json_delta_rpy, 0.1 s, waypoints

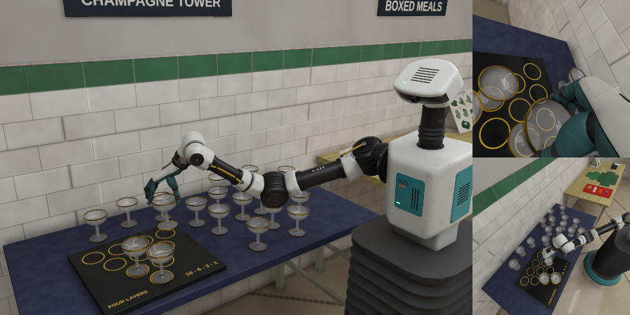R 575 -586 236, 1 0 -100, 78 -62 0, 81, tips 14 0 126, 21 96 127, 4 96 126, -12 97 122, -28 95 107. Base. Camera 1064 579 825, -53 -78 -33, -83 56 0

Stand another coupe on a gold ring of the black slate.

{"arm": {"position": {"x": 16.4, "y": 15.6, "z": -46.2}, "rotation": {"roll": 0.0, "pitch": -0.4, "yaw": -2.7}, "grip": 0.70, "thumb": {"thumb_x": 3.0, "thumb_y": 32.0, "thumb_z": 0.0}, "index": {"index_x": -1.5, "index_y": -17.6, "index_z": 1.9}, "middle": {"middle_x": 0.9, "middle_y": -8.2, "middle_z": -0.4}, "ring": {"ring_x": 0.0, "ring_y": -0.2, "ring_z": 0.0}, "little": {"little_x": -0.3, "little_y": 1.6, "little_z": -0.2}}, "base": {"forward": 0.2, "left": 0.3, "turn_left": 0.0}}
